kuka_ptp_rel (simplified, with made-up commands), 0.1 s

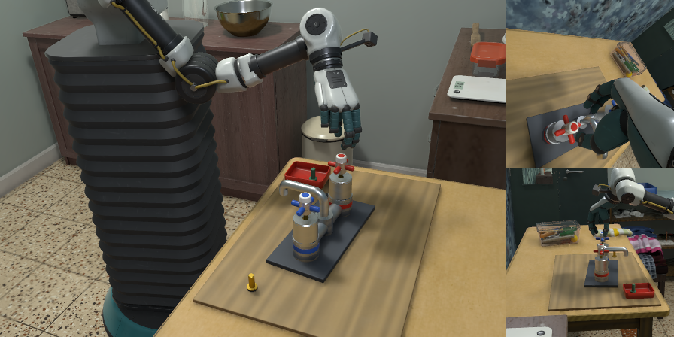R joints 29 -3 84 -37 -96 60, 524 -306 206, -1 0 -100, 36 -93 -1, 39, tips 15 20 125, 24 74 125, 7 74 125, -10 40 66, -21 39 60. Torso joints 410. Base. Camera 512 -1253 682, -16 85 -50, 99 15 -7

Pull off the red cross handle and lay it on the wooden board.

GRIP(39.3)
